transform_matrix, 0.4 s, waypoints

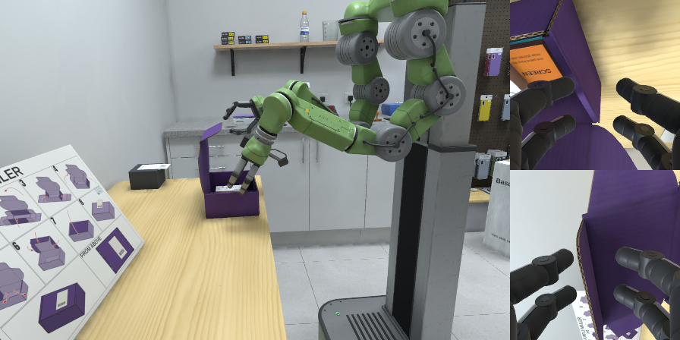R 551 -84 256, 92 13 -36, -38 12 -92, 34, tips 18 -25 146, 18 25 146, -18 25 147, -18 -25 147. L 536 144 111, 47 -18 -86, 27 96 -5, 34, tips 18 25 147, 18 -25 147, -18 -25 147, -18 25 147. Base. Camera 552 1085 404, -6 -96 -26, -100 8 -4
right matrix: 0.081 -0.380 0.922 0.551 -0.984 0.117 0.135 -0.084 -0.159 -0.918 -0.364 0.256; gripper: 0.034; thumb: 0.018 -0.025 0.146; index: 0.018 0.025 0.146; middle: -0.018 0.025 0.147; ring: -0.018 -0.025 0.147
left matrix: -0.840 0.268 0.472 0.536 0.206 0.962 -0.179 0.144 -0.502 -0.053 -0.864 0.111; gripper: 0.034; thumb: 0.018 0.025 0.147; index: 0.018 -0.025 0.147; middle: -0.018 -0.025 0.147; ring: -0.018 0.025 0.147
base: 0.000 0.000 0.000

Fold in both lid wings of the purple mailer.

right matrix: 0.111 -0.670 0.734 0.588 -0.896 0.252 0.365 -0.180 -0.430 -0.698 -0.573 0.222
left matrix: -0.735 0.610 0.294 0.570 0.595 0.790 -0.151 0.181 -0.325 0.064 -0.944 0.148
